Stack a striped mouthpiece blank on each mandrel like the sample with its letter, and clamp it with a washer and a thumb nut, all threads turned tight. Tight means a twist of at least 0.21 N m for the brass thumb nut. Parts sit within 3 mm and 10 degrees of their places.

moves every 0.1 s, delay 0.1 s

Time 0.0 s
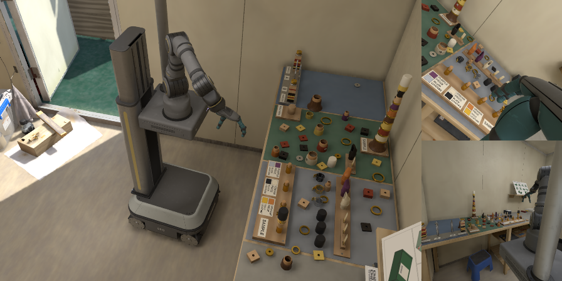C545 R519751519500600500594500467081t513490603i518589604m503590605e466706598

hold
R501503500
R501510500e500509500
R500518500e500518500
R500524500e500525500
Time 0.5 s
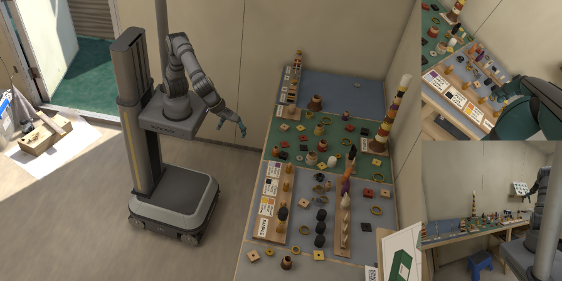C545 R519753519500600500594500467081t513490603i518589604m503590605e466707598

R500522500e500526500
R501517500e500519500
hold
hold
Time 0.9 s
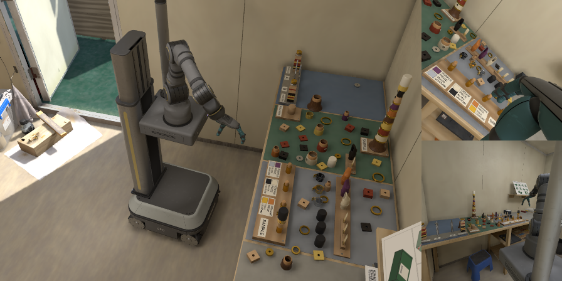C545 R519761519500600500594500467081t513490603i518589604m503590605e466716598

R500500499
hold
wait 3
Ri499500500m500489500
Ri497500500m500467492
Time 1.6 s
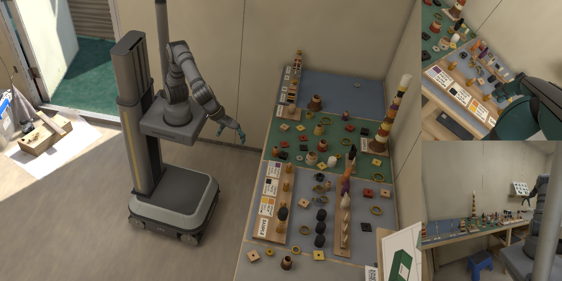C545 R519761519500600500594500467081t513490603i518589604m503589605e466716598

Ri496500500m501452473
Ri496500500m502461461
Rm502480466
Rm501495482
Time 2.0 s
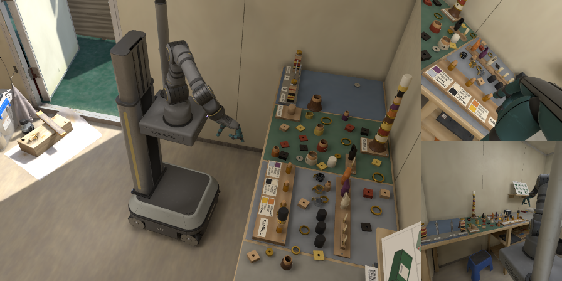C545 R519761519500600500594500467062t513490603i513588604m505539574e466716598

hold
Rm500500498
B502500500
B509501501
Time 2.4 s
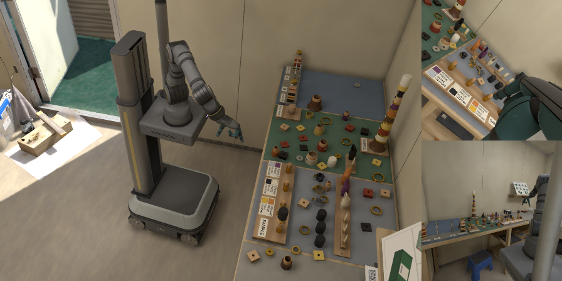C545 R519761519500600500594500467060t513490603i513588604m505537563e466716598

B519503503
B531506505
B542508507
B551509509
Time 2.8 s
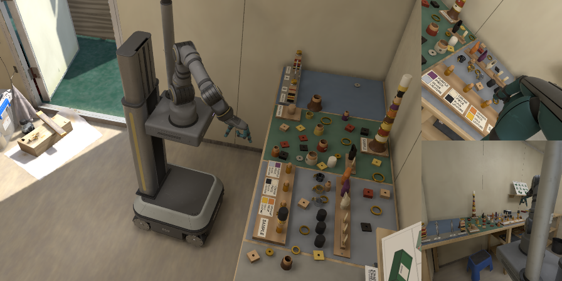C545 R529761518500600500595500468060t513489603i513588604m505537562e473716597

B558510510
B563510510
B565511510
B566511511
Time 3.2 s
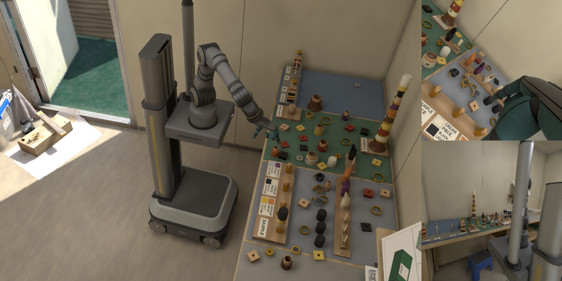C545 R558761516500600500596500471060t513489603i513588604m505537562e498716594

B564511511
B561511510
B555510508
B547508507
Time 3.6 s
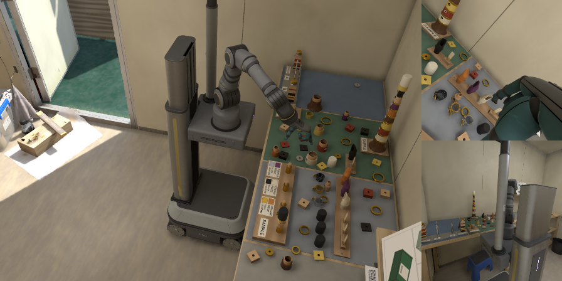C545 R588761516500600500596500474060t513489603i513588604m505537562e526716591

B537506506
B526505505
B515503503
hold
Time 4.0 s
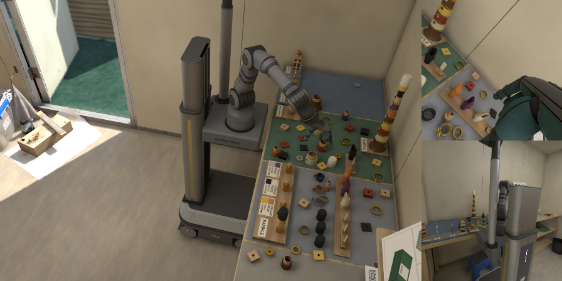C545 R604761516500600500597500475060t513489603i513588604m505537562e543716590

hold
hold
hold
hold
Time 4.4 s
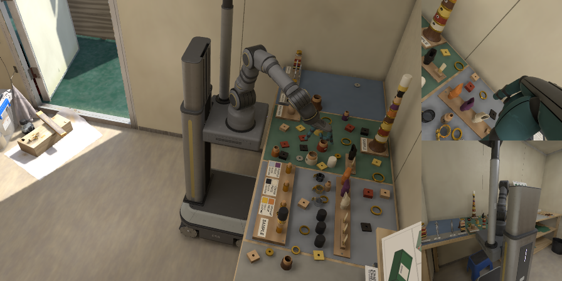C545 R604761516500600500597500475060t513489603i513588604m505537562e545716590

R499500501502496500500t500505501i500495501
R496501504503491499500t500509500i500490496
R493506512506484499500t500511496i500488491
R490512521507478499500t500513489i500491488
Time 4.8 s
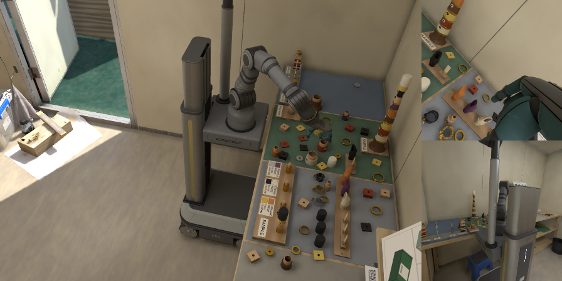C545 R603761517501600502598500482049t513496604i513578605m505537562e545716589

R488521530509475500500t500512487i500492489
R486529536510474501500t500507491i500497494
R484536540510473502500t500504495i500497497
R483541541510473502500t500501500i500498499
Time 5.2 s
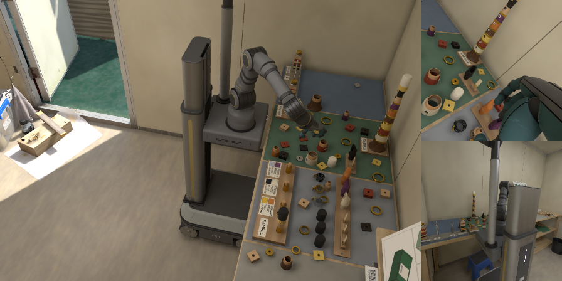C545 R599770528498599513599500513031t513510592i513569592m505537562e545717587

R483547542509473503500t500507499i501492498m500500498
R483552541509473504500t500502499i500498500m500499500
R485556539508474505500t500500499i500502500m500500501
R486559535508475505500t500497500m500500501
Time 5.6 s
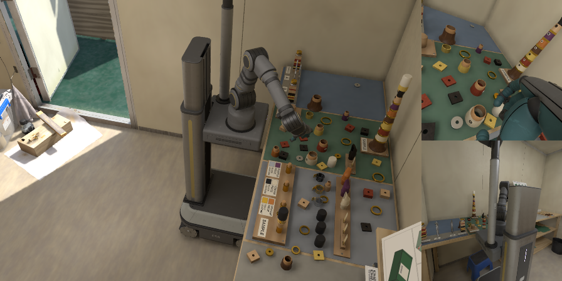C545 R592787544488597522589500546025t513514591i513565591m505536562e545717587

R489561529507477505500
R492560522506479505500
R495552513504484504500
R497540507503488503500
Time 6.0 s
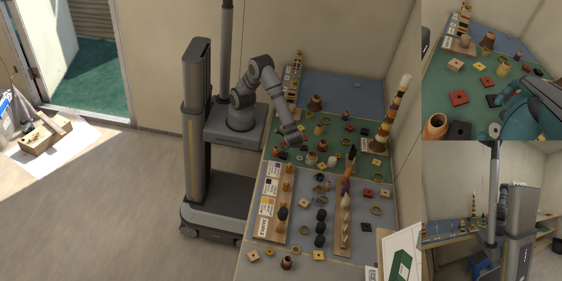C545 R588809554476594525572500570029t513511591i513568591m505537562e550721579

R499523503
hold
hold
hold
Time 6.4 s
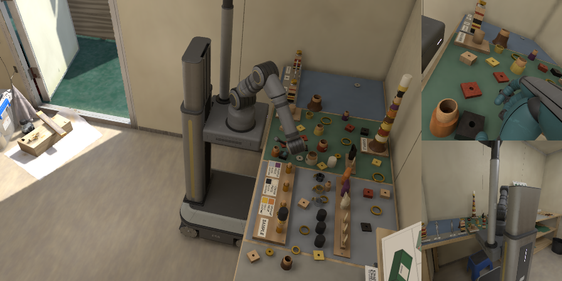C545 R587818556472593525566500575029t513511591i513568591m505537562e554725573

hold
hold
R501500499
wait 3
R496511504
R492522507
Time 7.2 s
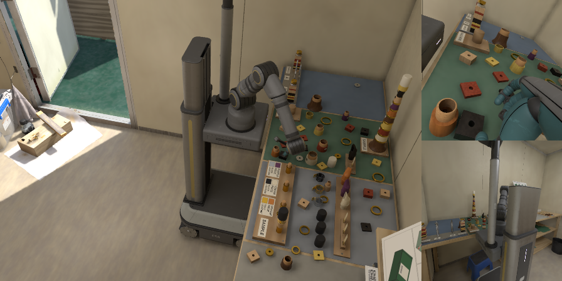C545 R587818555472593525566500575029t513511591i513568591m505537562e554725573

R491527508500499500500
R494524505t500503500i500497501
R498515503t500506500i500495501
R499508501
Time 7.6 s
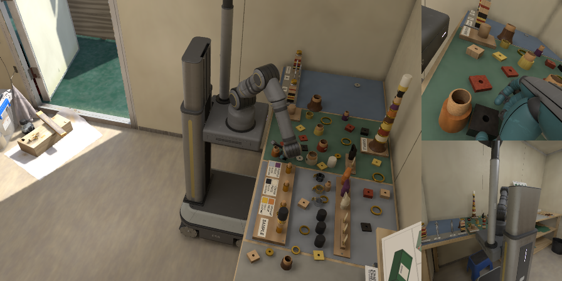C545 R584826558472593525566500575028t513511591i513567591m505537562e555727571

Ri501495500
Rt500498500i500499500
Rt500500499i500497499m500500499
Rt501504499i501495498m500500497
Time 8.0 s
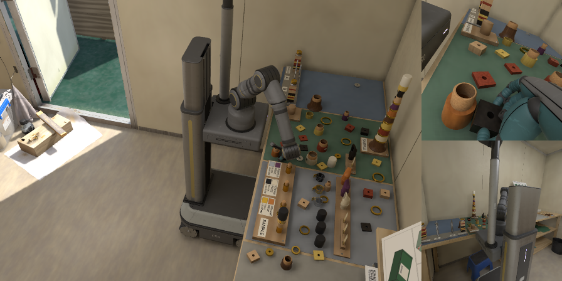C545 R584828558472593525566500575022t513515591i514563592m505537562e556728570

Rt500507498i501493497
R501498500i501494498m500500497
R501487500500501500500t500508498i501492498m500500497
R503476501500504501500
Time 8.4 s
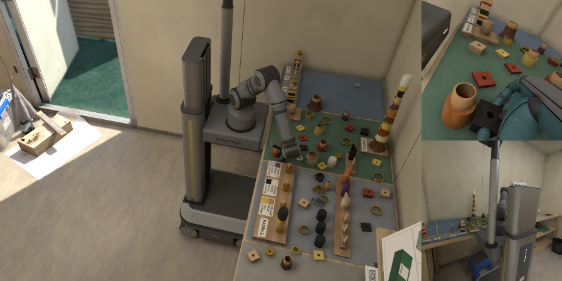C545 R584828558472593525566500575021t513516590i514561591m505537559e556728570

R510467504500512501500m500500497
R520465509500521500500
R534465516500527500500
R546467523500530500500t501507498m500500498
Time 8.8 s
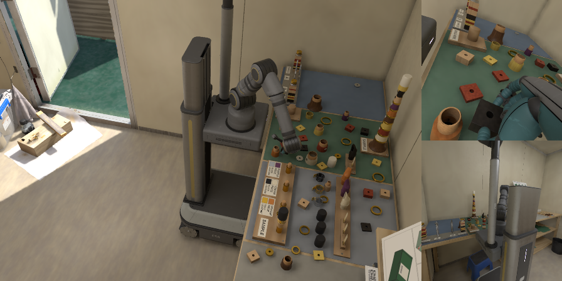C545 R588818560475593528575501566020t513517590i514561591m505537556e552722577

R556471529500531501500
R560474534500531500500
R562477539500531500500m500501498
R561478543501531500500
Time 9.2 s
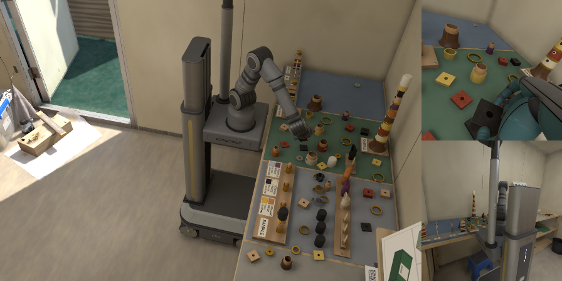C545 R607807569486593535594502533020t514517590i514561591m505537554e549717589

R558480546501531500500
R554482549500531500500
R547484551500531500500
R540485552500530500500
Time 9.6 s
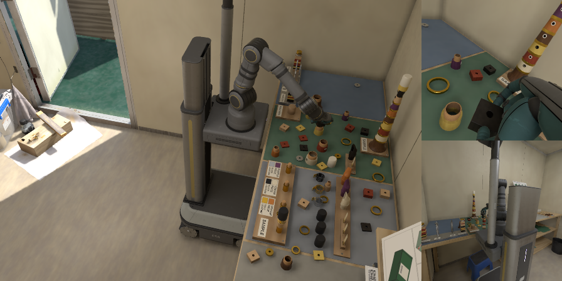C545 R629799586499593538600503495020t514517590i514561591m505538553e545714600

R530488546500526499500
R521490539500521499500
R515492533500518499500
R512493531501517500500
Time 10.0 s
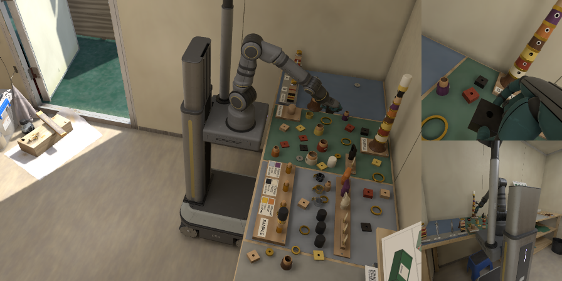C545 R641795603511593535592503462020t514517590i514561591m505538552e542714606

R509493533501517499500
R506494534501518500500
R504495535500518500500
R501494540500521500500
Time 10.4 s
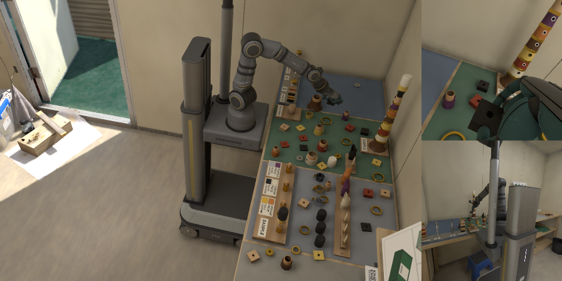C545 R644793615518593533583503444020t514517590i514561591m505538552e542714609

R496493549500525500500e523503484
R489491558501530499500
R482490562501532498500
R473492564501532498500
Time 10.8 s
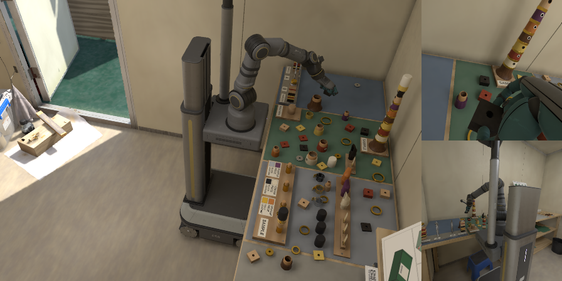C545 R643790632526593526562504422020t514517590i514561591m505538552e550715604

R466495563500532499500
R459497561500532500500
R455499560500531501500
R456500552500528501500e519522551
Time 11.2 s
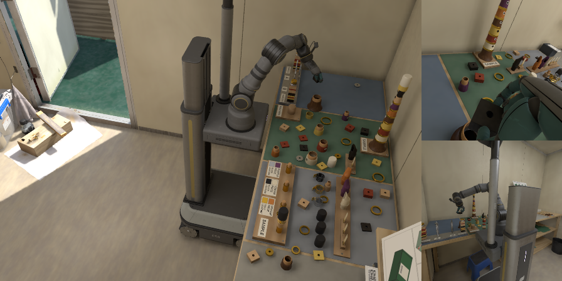C545 R632788656536592514526504404020t514517590i514561591m505538552e568722609

R463502540499523501500e494511552
R470502530500519500500e472501552
R474500526501516500500e461499549
R475500524501517500500e460505548
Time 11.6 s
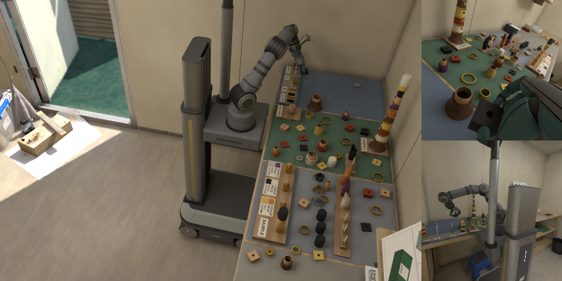C545 R619789672538593501495503400020t514517590i514561591m505538552e570727628

R476500523501518500500e462512547
R478501521500520499500e465519546
R482502517500518499500e471522539
R488503511501516499500e480521530
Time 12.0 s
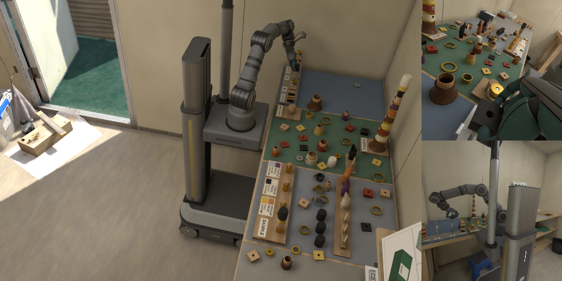C545 R610790680537593493472504404020t514517590i514561591m505538552e556731645

R494502505501511499500e489515518
Re496508509
hold
hold
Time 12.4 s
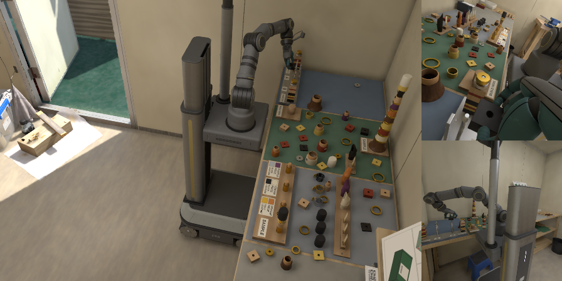C545 R606790684537592488457505410020t514517590i514561591m505538552e550736653

hold
Rt499507498
R501499498
hold
hold
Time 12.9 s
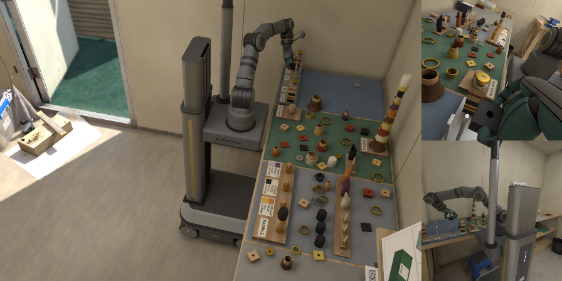C545 R606790684537592488457505410020t514517590i514561591m505538552e550737653

R500500498
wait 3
R507499496500499500500
R513499494499498500500e499504504
R516501493499497500500
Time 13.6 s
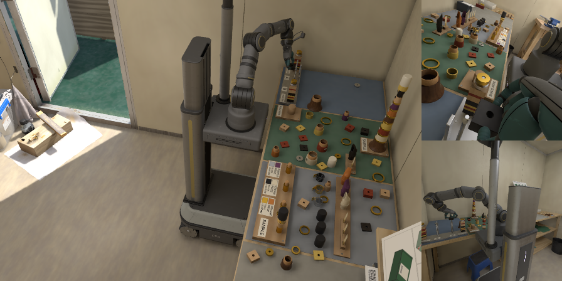C545 R607790683537592488458505410020t513517590i514561591m505538552e550736653

R514504494499497500500
R509506495500498500500
R505506496
R502508498
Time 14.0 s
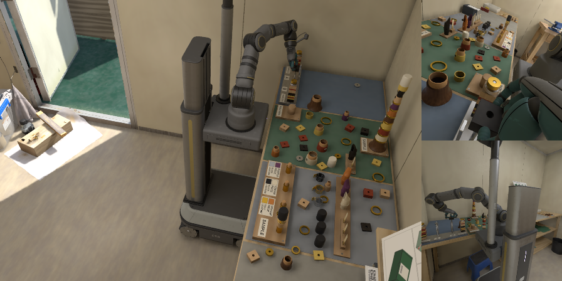C545 R612792681537592488461504408020t513517590i514561591m505538552e551738654

R501510499
R500513499
R499514499
R499510499
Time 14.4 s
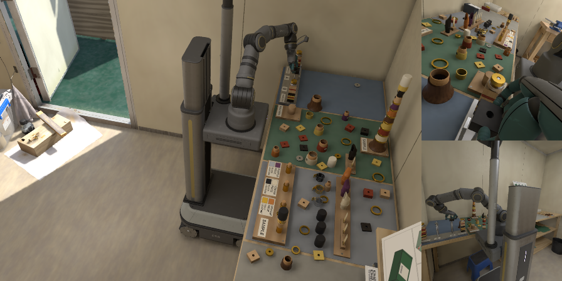C545 R612796681537592488461504408020t513517590i514561591m505538552e551738655

R500505499
hold
hold
hold
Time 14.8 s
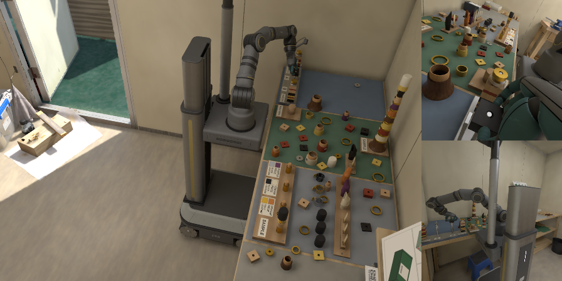C545 R612798681537592488461504408020t513517590i514561591m505538552e551739655

R500500498
R500503499
R500505499500501500500
R500506499
R500506499
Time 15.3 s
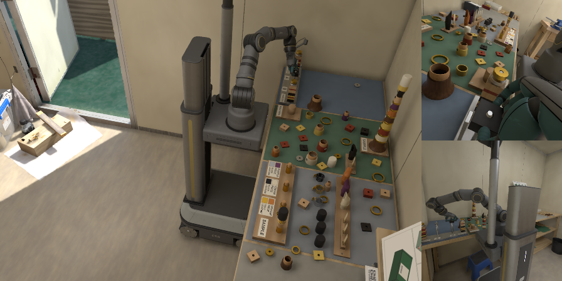C545 R612799681537592488461504408020t513517591i514561591m505538552e551739655

R500506499
R500504499
hold
hold
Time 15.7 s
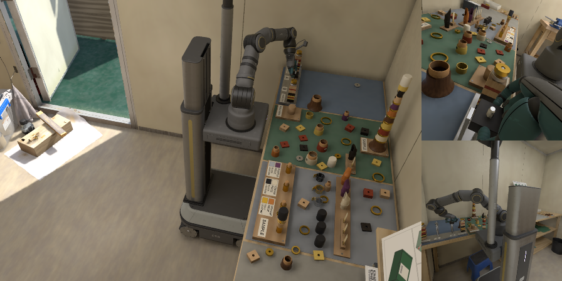C545 R612802681537592488460504408020t513517591i514561591m505538552e551740656

R500512499
R500524499
R501533499500500501500
R501535499
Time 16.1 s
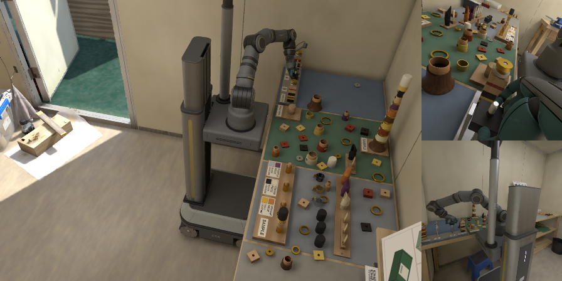C545 R612806681537592488460504408020t513517591i514561591m505538552e551741657

R500538499499500501500e499520513
R500539499t500505498i501494498e497522514
R500531500t500502500i500498500e497520512
R501520499t500499500i500501500e498513507
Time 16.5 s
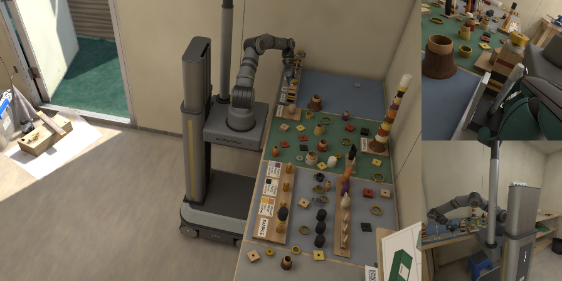C545 R612820681536592486460502408020t513517590i514561591m505538552e552748661

R500509499t500498500i500501500
R500503499t500498500i500502500
Rt500497500i500502500
Rt499495500i499505500m500500502
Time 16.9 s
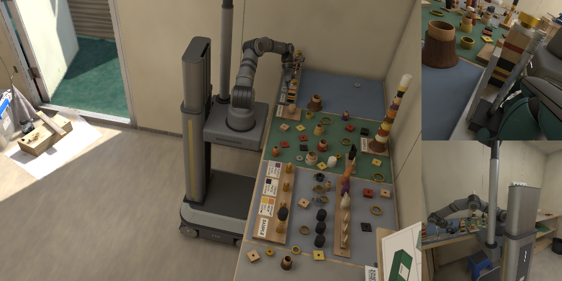C545 R612825681536592487460502408023t513515591i514563592m505538552e551751663

Rt498497500m500499505
Rt500498500m500498506
Rm500499506
R500493499m500500505
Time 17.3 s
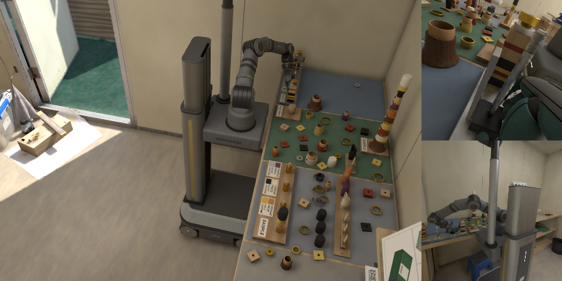C545 R612825681536592487460502408029t512511591i513568592m505536557e551751663

R501480499
R501466499
R500454499m500500501
R501446498500498500500
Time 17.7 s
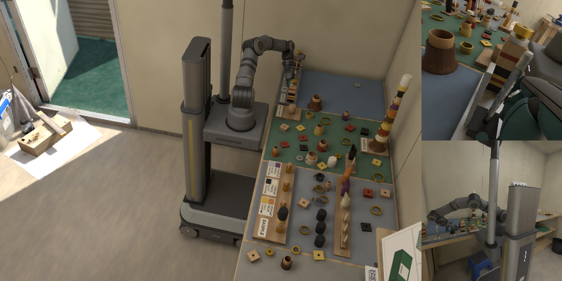C545 R612819681536592487460502408029t513511591i513568592m505536562e551748662

R502439496500495500500
R506435489500491500500
R511434479500486500500
R520440465499481500500
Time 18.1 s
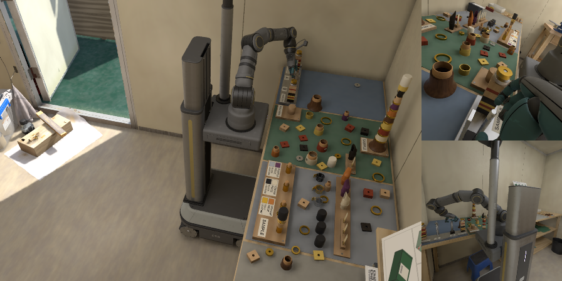C545 R613798680537592489465503406029t513511591i513568592m505536562e548739656

R527450452499479500500
R533464442499478500500
R536477436499478500500
R538488433499479500500
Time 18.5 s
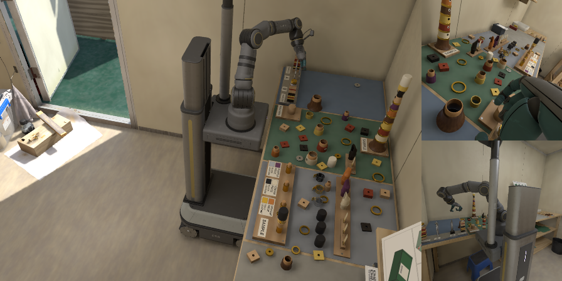C545 R622778665538592498490502401029t513511591i513568592m505536562e545725641

R538497431500480500500
R539504431500480500500
R539509431500481499500
R539513432499481499500
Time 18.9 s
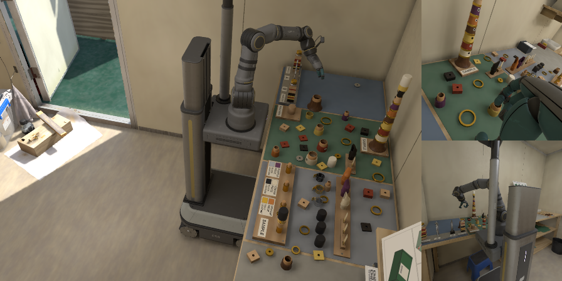C545 R635776641537593508516502401029t513511591i513568592m505536562e545717623

R538516432500482499500
R538519433500482500500
R537521433500482500500
R537522435500483499500
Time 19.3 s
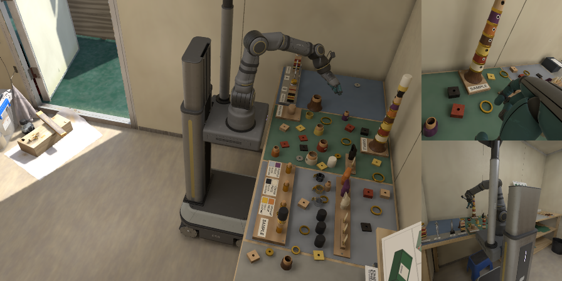C545 R649782616533593517539502408029t513511591i513568592m505536562e547715615

R537523435500483499500
R537525436500483499500
R537528434499483499500e548516480
R537530434500483498500e549520468
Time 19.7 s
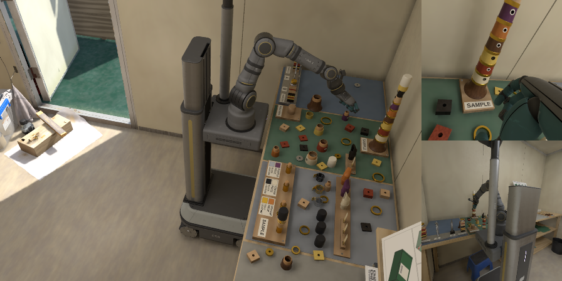C545 R661790594528593523559502419029t513511591i513568592m505536562e559718615

R537531436500483498500
R536532437500482498500
R535534438501481499500
R534536439501480499500
